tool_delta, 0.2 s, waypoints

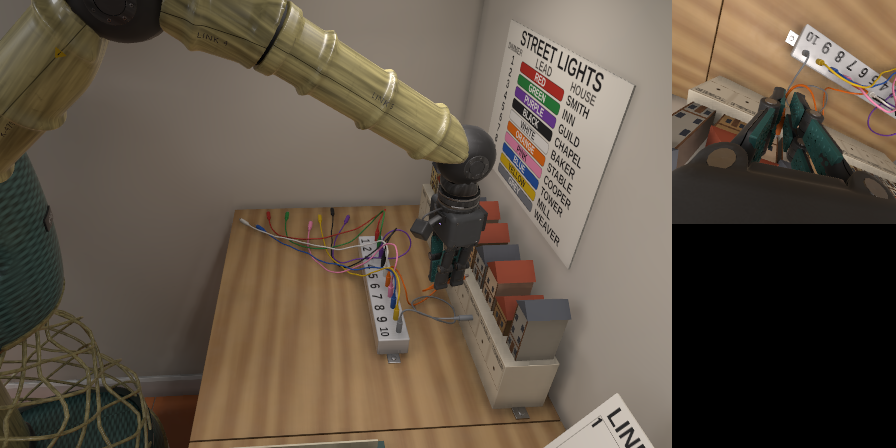R 198 533 645, 3 100 3, -27 -2 96, 10. Base. Camera 718, 1 55 83, 100 -1 0

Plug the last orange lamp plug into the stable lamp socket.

R509458533501500514490
